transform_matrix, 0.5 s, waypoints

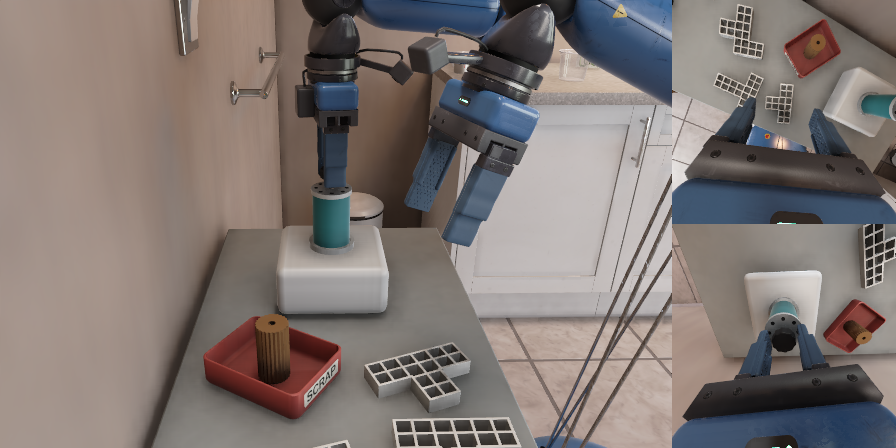R 542 127 184, 0 0 -100, -43 90 0, 38. L 385 299 213, 31 19 -93, 53 -85 0, 76. Base. Camera 353 809 428, 23 -88 -41, -97 -26 1
right matrix: -0.903 -0.430 0.002 0.542 -0.430 0.903 0.003 0.127 -0.003 0.002 -1.000 0.184; gripper: 0.038
left matrix: 0.790 0.532 0.306 0.385 0.497 -0.847 0.190 0.299 0.360 0.002 -0.933 0.213; gripper: 0.076
base: 0.000 0.000 0.000

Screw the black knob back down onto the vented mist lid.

right matrix: -0.026 -1.000 -0.003 0.542 -1.000 0.026 0.003 0.127 -0.003 0.003 -1.000 0.184
